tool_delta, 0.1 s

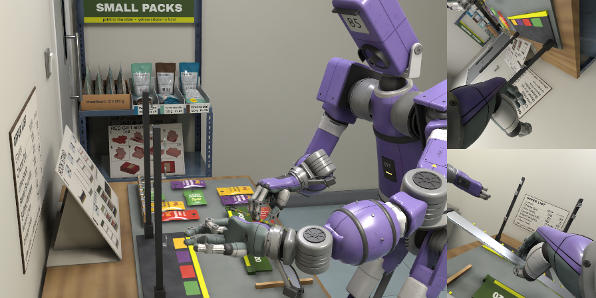R 111 625 1338, -40 84 -36, -83 -50 -24, 15, tips 15 31 124, 24 61 125, 7 61 126, -10 42 56. L -43 505 967, -93 -11 -34, 35 -11 -93, 40, tips 15 -19 125, 24 -74 125, 7 -74 125, -10 -40 66. Base. Camera 757, 1 31 95, 100 -2 0

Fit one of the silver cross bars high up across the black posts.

R499560489473504495485t502517494i498492497m499491497r500500500 L500501500500500500501t499500500i500500500m500500500r500500500 B500500500
